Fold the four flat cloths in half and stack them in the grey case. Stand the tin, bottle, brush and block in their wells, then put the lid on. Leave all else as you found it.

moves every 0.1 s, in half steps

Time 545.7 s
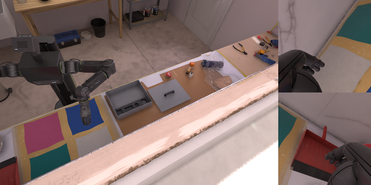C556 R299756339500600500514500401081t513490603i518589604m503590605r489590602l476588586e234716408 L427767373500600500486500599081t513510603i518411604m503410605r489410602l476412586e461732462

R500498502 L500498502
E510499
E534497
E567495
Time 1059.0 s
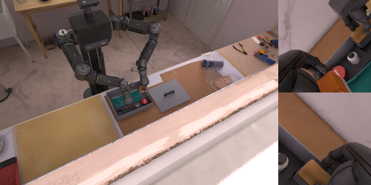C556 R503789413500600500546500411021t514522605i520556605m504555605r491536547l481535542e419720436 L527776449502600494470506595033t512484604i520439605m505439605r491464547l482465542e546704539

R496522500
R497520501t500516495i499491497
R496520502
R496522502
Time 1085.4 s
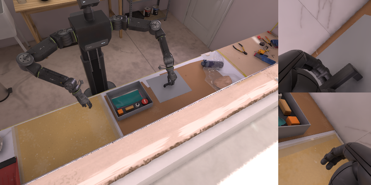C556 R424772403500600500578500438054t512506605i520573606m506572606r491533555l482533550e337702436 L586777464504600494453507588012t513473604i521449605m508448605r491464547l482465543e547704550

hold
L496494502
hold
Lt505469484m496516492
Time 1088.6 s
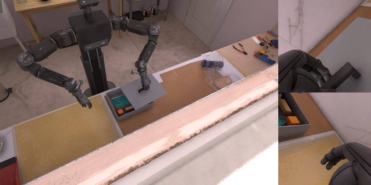C556 R424772403500600500578500438054t512506605i520573606m506572606r491533555l482533550e337702436 L530776447503600495450506587012t514473604i520449605m505449605r491464547l482465543e545706536

L439498477
L439498477
L439498477e481506446
L439502477e479506445
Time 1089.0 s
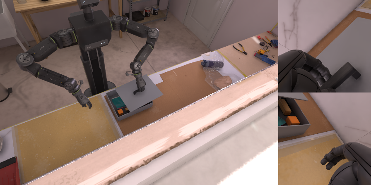C556 R424772403500600500578500438054t512506605i520573606m506572606r491533555l482533550e337702436 L520776443504600495450506586012t514473604i520449605m505449605r491464547l482465543e543708529

L439506477
L442508477
L446510477500498500500
L451510480
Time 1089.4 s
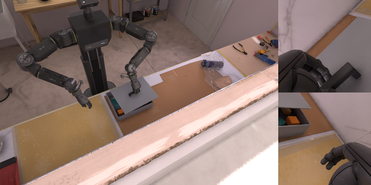C556 R424772403500600500578500438054t512506605i520573606m506572606r491533555l482533550e337702436 L511778438504600496450506586012t514473604i520449605m505449605r491464547l482465543e539709521

L455510482
L460508485
L466508487
L474506489
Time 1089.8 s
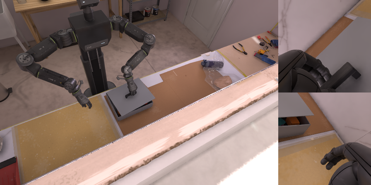C556 R424772403500600500578500438054t512506605i520573606m506572606r491533555l482533550e337702436 L504780435504600496449506586012t514473604i520449605m505449605r491464547l482465543e536712515

L479504492498500499500t502469485m499514493
L484502495e490500485
hold
hold
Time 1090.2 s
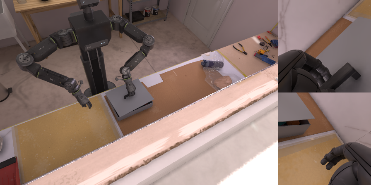C556 R424772403500600500578500438054t512506605i520573606m506572606r491533555l482533550e337702436 L502781434504600495449506586012t513473604i520449605m504449605r491464547l482465543e534713513

hold
hold
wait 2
L502498504
hold
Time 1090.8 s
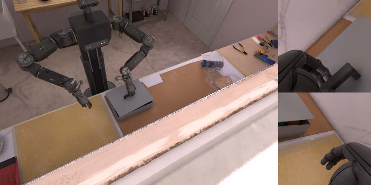C556 R424772403500600500578500438054t512506605i520573606m506572606r491533555l482533550e337701436 L502781434504600495449506586012t513473604i520449605m504449605r491464547l482465543e534712512

hold
hold
Lt502469484i497518492m500515492
hold
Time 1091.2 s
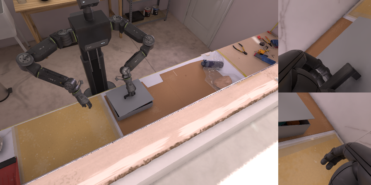C556 R424772403500600500578500438054t512506605i520573606m506572606r491533555l482533550e337701436 L502781434504600495449506586012t513473604i521449605m503449605r491464547l482465543e534712513

hold
hold
L501498503500502500500
L501500503500504500500t507468484m502516491
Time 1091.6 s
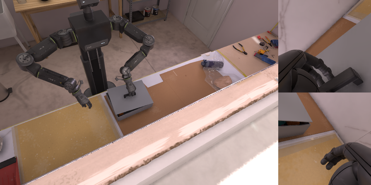C556 R424772403500600500578500438054t512506605i520573606m506572606r491533555l482533550e337701436 L502781434504600495450506586012t509475604i524452604m502449605r491464547l482465543e534713513

L501502503
L501502503502504501500t508467484i493515493m501516492
L501502503502506501500m500515493
L501502503
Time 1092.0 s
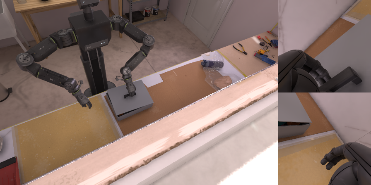C556 R424772403500600500578500438054t512506605i520573606m506572606r491533555l482533550e337701436 L502782434504600496452506587012t509474604i518451604m505449605r491464547l482465543e534713513

L498504503499506502500t509467484i499514494m499514493
L498504503499506502500m497511494
hold
L501502503500504500500i499516493m500513493
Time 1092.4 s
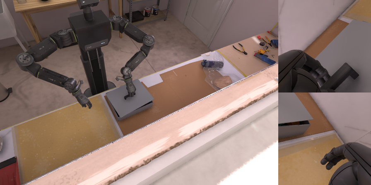C556 R424772403500600500578500438054t512506605i520573606m506572606r491533555l482533550e337701436 L502783434503600496455505589012t513474604i518448605m505450605r491464547l482465543e535713513

L501500503500504500500
hold
hold
hold
